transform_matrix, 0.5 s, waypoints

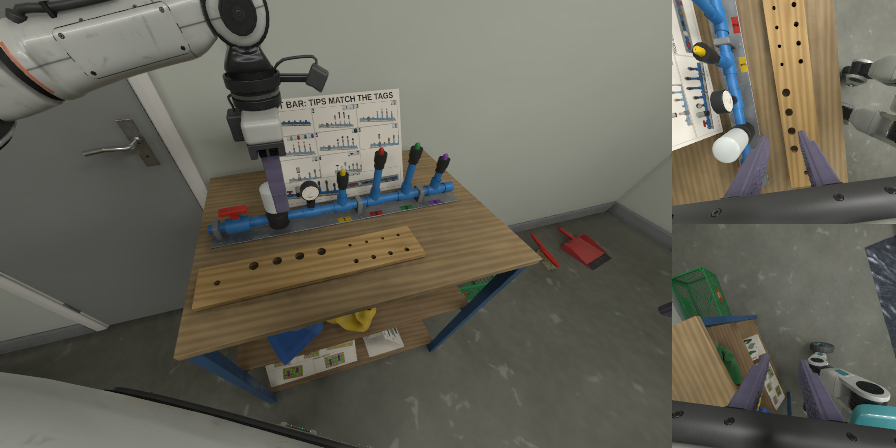R 319 -384 193, 1 0 -100, -100 7 -1, 45. L 457 185 199, 1 0 -100, -90 -44 -1, 45. Base. Head 11 46. Camera 148 16 472, 68 13 -72, 19 -98 0
right matrix: -0.073 -0.997 0.005 0.319 -0.997 0.073 0.001 -0.384 -0.001 -0.005 -1.000 0.193; gripper: 0.045
left matrix: 0.444 -0.896 0.014 0.457 -0.896 -0.444 0.001 0.185 0.005 -0.013 -1.000 0.199; gripper: 0.045
base: 0.000 0.000 0.000
head: 0.196 0.806

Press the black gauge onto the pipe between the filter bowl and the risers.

right matrix: -0.073 -0.997 0.005 0.320 -0.997 0.073 0.000 -0.384 0.000 -0.005 -1.000 0.193
left matrix: 0.443 -0.896 0.001 0.448 -0.896 -0.443 0.000 0.186 0.000 -0.001 -1.000 0.191
